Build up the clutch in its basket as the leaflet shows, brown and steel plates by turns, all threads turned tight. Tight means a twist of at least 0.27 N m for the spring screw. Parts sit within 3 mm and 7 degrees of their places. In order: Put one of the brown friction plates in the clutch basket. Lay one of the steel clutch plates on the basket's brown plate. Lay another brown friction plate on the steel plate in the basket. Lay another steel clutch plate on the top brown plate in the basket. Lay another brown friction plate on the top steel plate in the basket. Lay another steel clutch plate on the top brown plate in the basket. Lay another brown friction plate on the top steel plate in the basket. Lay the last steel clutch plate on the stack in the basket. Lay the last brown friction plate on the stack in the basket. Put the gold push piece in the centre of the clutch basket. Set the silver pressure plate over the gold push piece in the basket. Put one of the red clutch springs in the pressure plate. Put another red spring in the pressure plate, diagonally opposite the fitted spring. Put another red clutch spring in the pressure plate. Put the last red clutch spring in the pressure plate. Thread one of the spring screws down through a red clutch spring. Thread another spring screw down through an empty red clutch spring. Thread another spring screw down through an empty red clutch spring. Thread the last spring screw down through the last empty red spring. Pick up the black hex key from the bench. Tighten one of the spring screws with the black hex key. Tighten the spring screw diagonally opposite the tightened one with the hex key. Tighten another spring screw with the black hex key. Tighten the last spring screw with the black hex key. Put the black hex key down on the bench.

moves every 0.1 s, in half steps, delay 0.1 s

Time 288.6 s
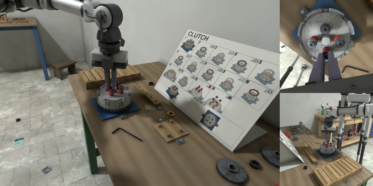C531 R477577379500600500596500472009e392508410

R501500502500620500500
R501500502500618500500e497516504
R501500502500618500500
R501500502500618500500e499514503
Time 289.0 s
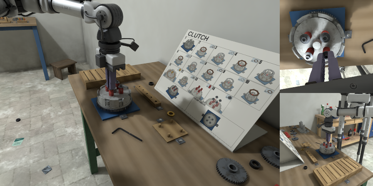C531 R477577379500600500545500411009e392512411

R501500502500618500500
R501500502500618500500e501512502
R501500502500620500500
R501500502500620500500e501512502
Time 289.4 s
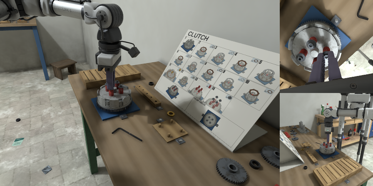C531 R477577379500600500466500406009e392515411

R501500502499618498500
R501502502499618498500e494508501
R501502502499618498500
R501502502502618499500
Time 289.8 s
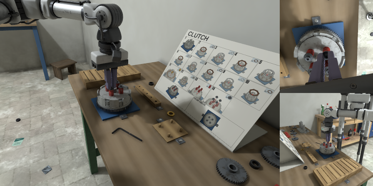C531 R477577379500600500408500461009e392517411

R501502502502618499500e498510501
R501502502500620500500
R501502502500620500500
R501502502500618500500e496512502
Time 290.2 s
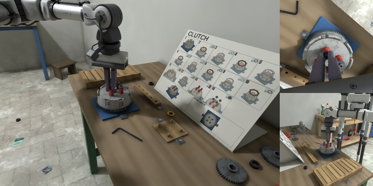C531 R477577379500600500408500540009e392520411

R501502502500618500500
R501502502500618500500e498508501
R501502502500618500500
R501502502499618498500e497504499
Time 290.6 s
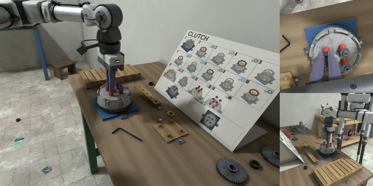C531 R477577379500600500466500594009e392522412

R501502502500590500500
R501502502500546500500
R501502502500514500500
hold
